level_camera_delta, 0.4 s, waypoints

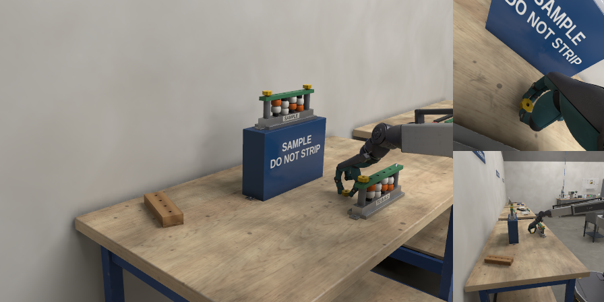R 385 505 1322, 0 100 0, -65 0 76, 21, tips 16 31 121, 24 66 123, 6 68 122, -8 28 68, -17 30 59. Base. Camera 526, 0 27 96, 100 0 0

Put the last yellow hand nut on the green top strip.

R507455521500488500485t500512496i499494499m500492497r500500495l501501498
